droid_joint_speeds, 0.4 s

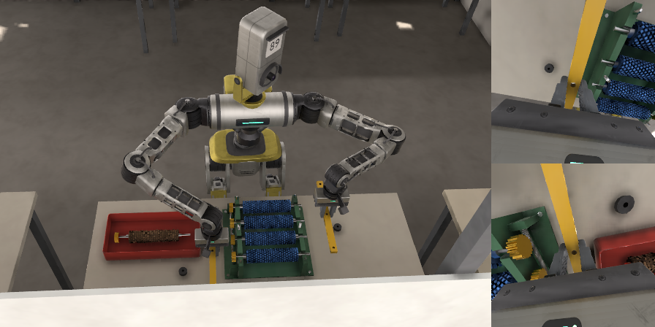R joints 92 39 -111 101 -92 70 -116, 438 -164 863, 0 0 -100, -3 -100 0, 21. L joints 81 61 -78 120 88 -96 56, 376 240 966, 0 0 -100, -3 -100 0, 21. Torso joints 416. Base. Camera 1327 -186 2346, -65 9 -75, 10 99 3

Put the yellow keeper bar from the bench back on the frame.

[0.40, -0.05, 0.17, 0.28, 0.35, 0.32, 0.25, 1.00, 0.01, -0.40, -0.01, 0.00, -0.02, -0.05, 0.39, 1.00, -0.003, 0.000, 0.000, 0.000]
